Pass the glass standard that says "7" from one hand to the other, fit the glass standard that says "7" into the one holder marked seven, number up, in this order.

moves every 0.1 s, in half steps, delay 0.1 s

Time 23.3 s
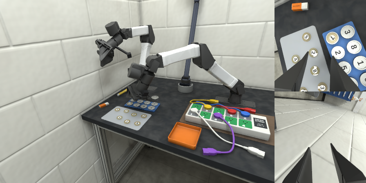C524 R448535444437536431519421442044 L479583450446581523579539547050

hold
hold
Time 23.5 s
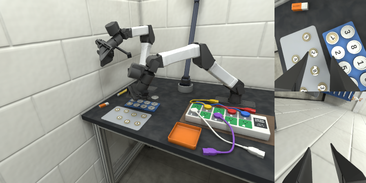C524 R448535444437536431519421442044 L479583450446581523579539547050

hold
hold
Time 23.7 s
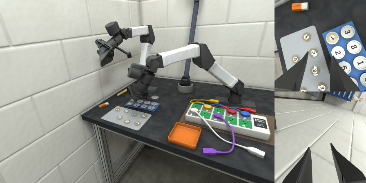C524 R448535444437536431519421442044 L479583450446581523579539547050

done
